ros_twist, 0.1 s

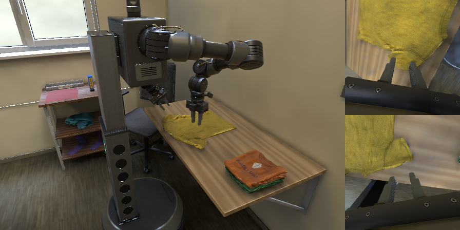R 290 -182 164, 0 0 -100, 37 -93 0, 32. L 251 150 124, 52 -8 -85, -85 -4 -52, 32. Base. Camera -239 -1057 723, 36 81 -45, 91 -41 -1

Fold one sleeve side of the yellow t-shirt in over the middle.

right_twist: {linear: {x: 0.019, y: -0.034, z: 0.017}, angular: {x: 0.00, y: 0.00, z: -0.49}}
right_gripper: {position: 0.032}
left_twist: {linear: {x: 0.006, y: 0.000, z: 0.034}, angular: {x: 0.00, y: 0.00, z: 0.00}}
left_gripper: {position: 0.032}
cmd_vel: {linear: {x: 0.000, y: 0.000}, angular: {z: 0.00}}
